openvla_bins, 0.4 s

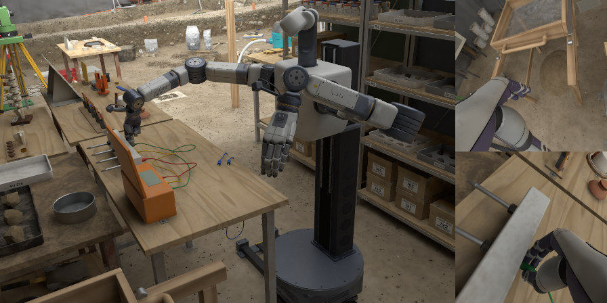R -430 -36 1937, 11 98 16, -42 -10 90, 8, tips 14 36 124, 23 58 126, 5 59 124, -11 43 56, -22 42 51. L 128 22 1192, 7 83 56, 47 -52 71, 96, tips 15 12 123, 21 -106 124, 4 -106 125, -13 -107 122, -28 -104 102. Base. Camera 1600, -7 -91 -42

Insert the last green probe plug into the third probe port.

121 131 121 129 138 135 0 128 128 128 128 128 128 128 128 128 128 128 128 128 128 128 128 128 128 128 128 128 255 128 128 128 128 128 128 128 128 128 128 128 128 128 128 128 128 128 128
